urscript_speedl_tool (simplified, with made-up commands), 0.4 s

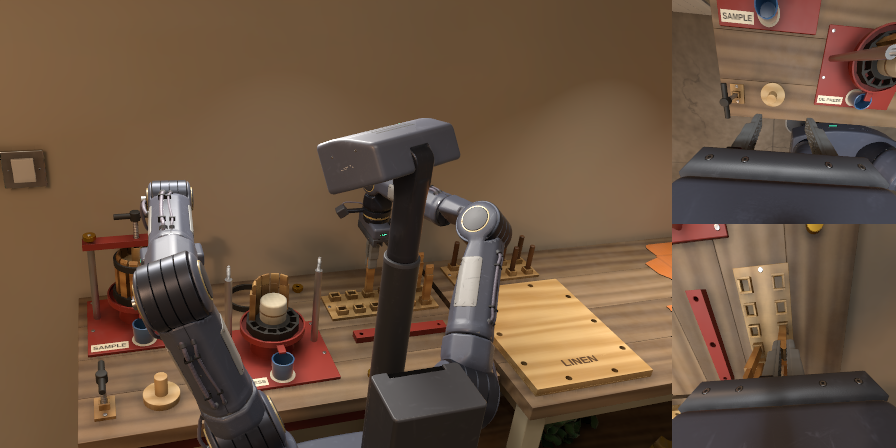R 151 883 1509, 0 100 0, -30 0 95, 7. L -251 777 1117, 0 100 0, 96 0 30, 62. Base. Camera 988, 3 46 89, 100 -7 0

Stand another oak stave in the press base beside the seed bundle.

right: speedl(in_tool([0.009, -0.003, -0.073, 0.01, 0.00, 0.02]), a=5)
right: rq_move(255)
left: speedl(in_tool([0.000, 0.000, 0.000, 0.00, 0.00, 0.00]), a=5)
left: rq_move(112)
set_base([0.000, 0.000, 0.000])
